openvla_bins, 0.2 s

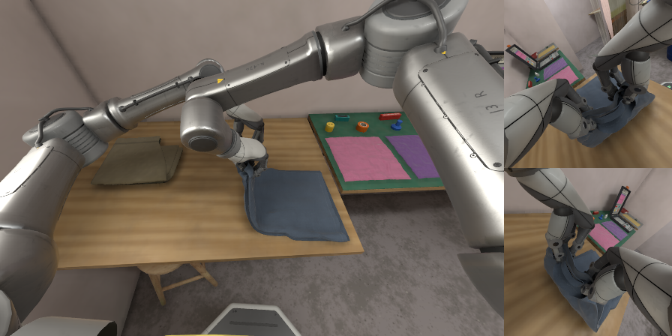R -15 5 554, -8 60 80, 91 -29 31, 1, tips 18 46 133, 27 62 137, 7 65 136, -12 54 129. L -12 -61 608, -4 76 64, -99 -10 5, 1, tips 17 -39 134, 26 -55 136, 10 -58 136, -11 -48 129. Base. Head 3 48. Camera 1357, 0 -67 -74

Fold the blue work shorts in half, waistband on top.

137 124 122 130 126 128 1 128 128 128 128 128 128 128 128 128 128 128 128 137 123 124 126 127 129 0 128 128 128 128 128 128 128 128 128 128 128 128 128 128 128 128 128
